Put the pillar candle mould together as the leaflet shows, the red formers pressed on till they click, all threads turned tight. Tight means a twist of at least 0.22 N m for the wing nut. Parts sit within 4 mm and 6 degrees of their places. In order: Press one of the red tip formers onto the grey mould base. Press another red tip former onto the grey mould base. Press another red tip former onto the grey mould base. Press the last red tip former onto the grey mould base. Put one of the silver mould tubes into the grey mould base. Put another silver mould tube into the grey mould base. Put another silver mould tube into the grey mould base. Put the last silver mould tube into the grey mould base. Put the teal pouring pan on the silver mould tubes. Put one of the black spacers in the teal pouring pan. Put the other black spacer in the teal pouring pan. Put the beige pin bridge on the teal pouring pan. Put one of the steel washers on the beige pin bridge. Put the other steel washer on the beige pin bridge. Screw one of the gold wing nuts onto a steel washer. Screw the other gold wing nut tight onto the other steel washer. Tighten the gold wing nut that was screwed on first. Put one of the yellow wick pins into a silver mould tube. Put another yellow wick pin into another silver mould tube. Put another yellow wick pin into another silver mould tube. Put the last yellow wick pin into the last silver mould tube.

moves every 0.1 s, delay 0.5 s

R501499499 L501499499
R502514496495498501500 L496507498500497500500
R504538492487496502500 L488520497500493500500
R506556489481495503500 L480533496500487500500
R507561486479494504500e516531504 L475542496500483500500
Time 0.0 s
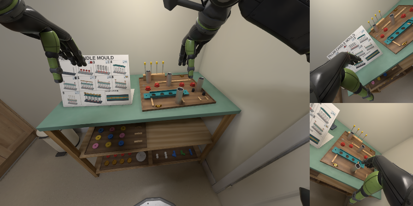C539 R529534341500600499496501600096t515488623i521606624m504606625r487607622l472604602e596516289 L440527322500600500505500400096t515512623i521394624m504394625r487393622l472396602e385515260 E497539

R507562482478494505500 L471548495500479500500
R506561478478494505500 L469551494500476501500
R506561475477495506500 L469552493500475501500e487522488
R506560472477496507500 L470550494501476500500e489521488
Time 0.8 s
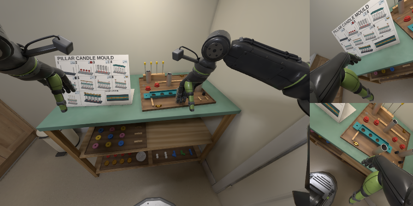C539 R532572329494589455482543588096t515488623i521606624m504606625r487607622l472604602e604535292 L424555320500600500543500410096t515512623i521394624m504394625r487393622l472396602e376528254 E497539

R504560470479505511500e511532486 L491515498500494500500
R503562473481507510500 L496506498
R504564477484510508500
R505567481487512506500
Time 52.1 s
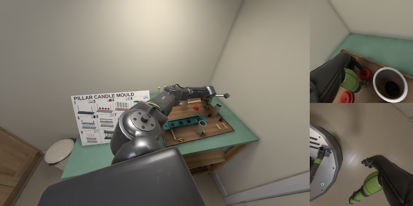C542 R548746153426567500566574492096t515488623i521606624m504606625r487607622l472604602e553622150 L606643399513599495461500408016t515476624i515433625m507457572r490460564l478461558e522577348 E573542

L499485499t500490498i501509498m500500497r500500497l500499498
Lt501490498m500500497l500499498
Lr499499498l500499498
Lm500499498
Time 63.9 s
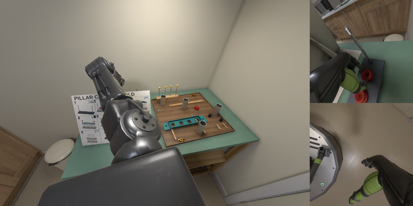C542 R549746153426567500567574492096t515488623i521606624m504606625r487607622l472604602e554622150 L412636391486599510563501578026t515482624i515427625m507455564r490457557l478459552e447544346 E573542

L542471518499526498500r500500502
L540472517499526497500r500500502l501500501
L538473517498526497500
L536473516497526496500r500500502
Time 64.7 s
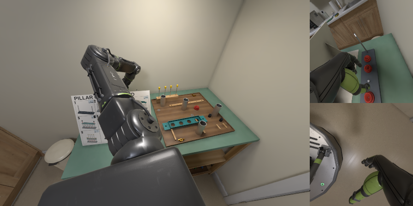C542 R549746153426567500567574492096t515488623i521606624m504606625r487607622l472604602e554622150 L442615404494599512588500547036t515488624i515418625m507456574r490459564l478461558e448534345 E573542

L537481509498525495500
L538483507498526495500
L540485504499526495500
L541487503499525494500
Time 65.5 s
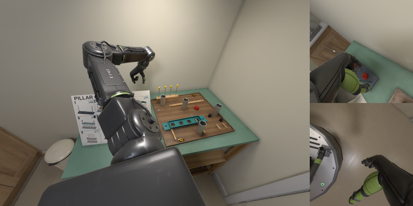C542 R549746153426567500567574492096t515488623i521606624m504606625r487607622l472604602e554622150 L473596414511599501596489473036t515488624i515418625m507456574r490460566l479461560e449531344 E573542

L548497492501526494500
L551498490501526494500
L554498490502524494500
L558499489502522494500
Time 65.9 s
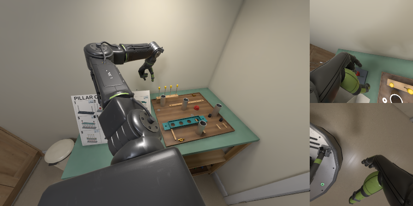C542 R549746153426567500567574492096t515488623i521606624m504606625r487607622l472604602e553622150 L491592415518598494578481441036t515488624i515418625m507456574r490460566l479461560e451533346 E573542

L559499489501514496500
L559498489
L559499488
L559499488501499501500e556543513
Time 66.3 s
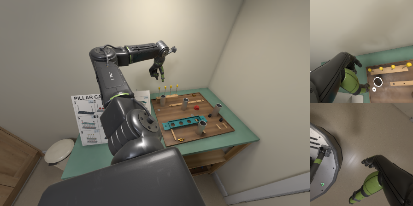C542 R549746153426567500567574492096t515488623i521606624m504606625r487607622l472604602e553622150 L512590412522596486549477416036t515488624i515418625m507456574r490460566l479461560e454536348 E573542

L560501488503499503500e563534507
L560503487505500505500e567525501
L558510487506500506500
L554520487507499507500
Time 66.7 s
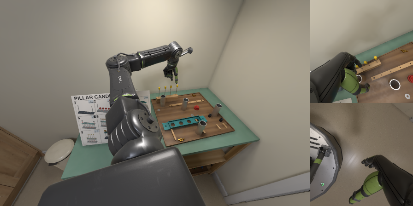C542 R549746153426567500567574492096t515488623i521606624m504606625r487607622l472604602e554622150 L537590408524595482528476407036t515488624i515418625m507456574r490460566l479461560e466548355 E573542

L545533489507499507500
L533544491507500507500
L519551494507500506500
L508553496505500505500
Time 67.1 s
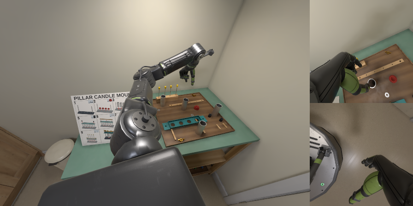C542 R548746153426567500567574492096t515488623i521606624m504606625r487607622l472604602e553622150 L563591403520597486529480406036t515488624i515418625m507456574r490460566l479461560e492563358 E573542

L502548498503500503500
L501541498502500501500
L501532498
L500523499e503507497
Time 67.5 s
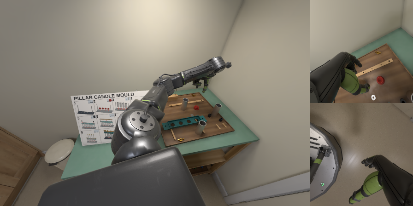C542 R548746153425567500566574492096t515488623i521606624m504606625r487607622l472604602e552622150 L582605399509599495531492405036t515488624i515418625m507456574r490460566l479461560e513570354 E573542

L500512498e502502499
L499503499
L499498499500500500500
L499498499
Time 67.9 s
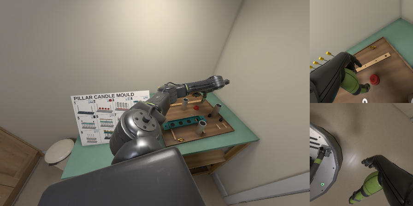C542 R548746153426567500566574492096t515488623i521606624m504606625r487607622l472604602e553622150 L584626398504600500531499405036t515488624i515418625m507456574r490460566l479461560e516578350 E573542

L500499499t500495500i500505500
L500504498
L500510497500499501500t500495500i500505500
L500515497t500496500i500505500
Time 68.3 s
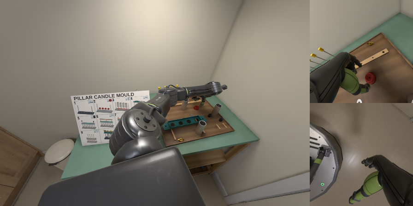C542 R548746153425567500566574492096t515488623i521606624m504606625r487607622l472604602e553622150 L585633398504600501531499405036t515488624i515418625m507456574r490460566l479461560e517580349 E573542

L500517498t500496500i500505500
L499515498i500505500
L498510499t500496500i500505500
L499504499t500496500i500505500
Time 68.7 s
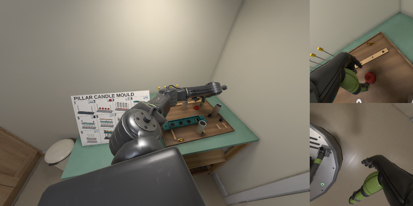C542 R548746153426567500566574492096t515488623i521606624m504606625r487607622l472604602e553622150 L585634398504600500531499405030t515484624i515423625m507456574r490460566l479461560e517580349 E573542

Lt500496500i500505500
Lt500496500i500505500
Lt500501500i500501500
L499499499t500493499i501507498m499500499r500500499l500500499
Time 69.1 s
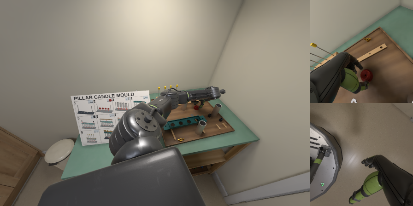C542 R548746153425567500566574492096t515488623i521606624m504606625r487607622l472604602e553622150 L585641397503600500532500405023t515480624i515429625m507456574r490460566l479461560e519583347 E573542

Lt501486497i502514496m500500497r500500497l500500497
Lt502480495i503518494l501500497
Lm500500497r500500497
L500495499t501484496i502515496m500500497r500500497l501499498
L500491500t501490498i501509498m500500497l500500498
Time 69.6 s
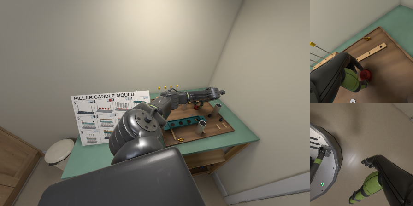C542 R548746153425567500566574492096t515488623i521606624m504606625r487607622l472604602e553622150 L585642397503600501532500405018t515477624i515432626m507456574r490460566l479461560e519584347 E573542

L499485500t501495499i501504499m500500497r500499498l500500498
L499482499i500501500m500500499l500500499
L499485499t500499500i500501500r500499500
Lt499501502i499497502m500500507r500500506l500501505
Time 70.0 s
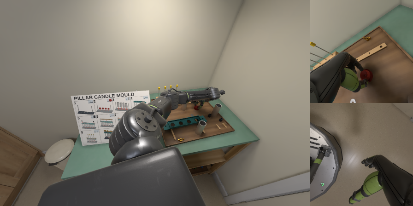C542 R548746153426567500566574492096t515488623i521606624m504606625r487607622l472604602e553622150 L585642397503600501532500405015t515475624i515435625m507456571r490460563l479461557e519584347 E573542

Lt499500502i499498502
Lt499499501i499500501
Lt500495500i500504500
L499498499t500509500i499489500
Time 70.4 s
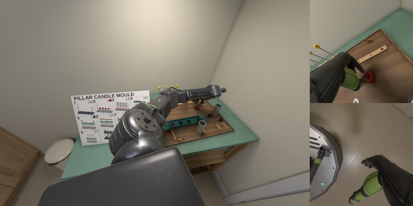C542 R548746153425567500566574492096t515488623i521606624m504606625r487607622l472604602e553622150 L585637397503600501532500405003t516467623i516442623m507456567r490459560l479460554e518582348 E573542

L498496499t500522500i499476500
L497496499
L497497499i500488500
hold
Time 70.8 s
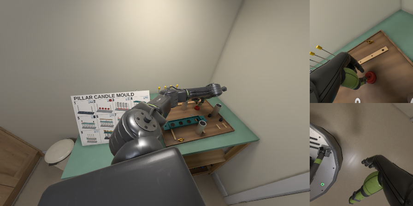C542 R548746153425567500566574492096t515488623i521606624m504606625r487607622l472604602e553622150 L585635397503600501532500405004t515467624i516440625m507456574r490459566l479461559e518582348 E573542

hold
hold
hold
hold
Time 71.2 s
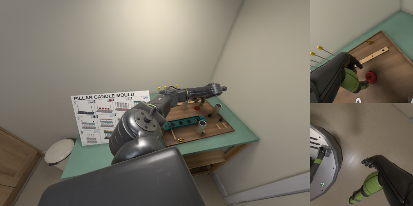C542 R548746153425567500566574492096t515488623i521606624m504606625r487607622l472604602e553622150 L584635397503600501532500405030t515484625i515421625m507456574r490459566l479461559e517581349 E573542

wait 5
L498498499
hold
hold
hold
L501506498501501499500t500494500i500505500
L504513497
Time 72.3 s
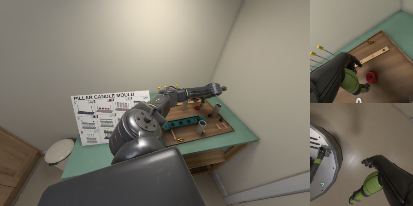C542 R548746153425567500566574492096t515488623i521606624m504606625r487607622l472604602e553622150 L584635397503600500532500405036t515488624i515418626m507456574r490459566l479461559e517581349 E573542

L504516497t500494500i500505500
L502515498t500496500i500505500
L500512499t500497500i500506500
L499508499t500497500i500506500
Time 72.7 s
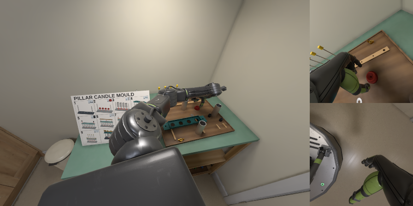C542 R548746153425567500566574492096t515488623i521606624m504606625r487607622l472604602e553622150 L584635397503600501532500405036t515488624i515419626m507456574r490459566l479461559e517581349 E573542

Lt500496500i500506500
Lt500496500i500506500
Lt500498499i500504499
L500499499t500494499i501508498m500500498r500500499l500500499
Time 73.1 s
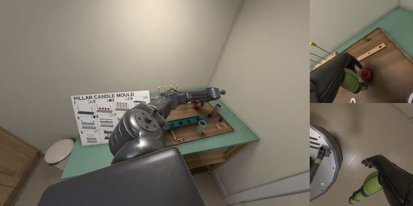C542 R548746153425567500566574492096t515488623i521606624m504606625r487607622l472604602e553622150 L585642396504600501531500405025t515481624i515426626m507456574r490459566l479461559e518584347 E573542

Lm500500497r500500497l500499498
Lt500492499i501508499m500500497
Lt501491498i501508498m500500497r500500497l501499498
Lt501490498i501509498m500500497r500500497l501500498
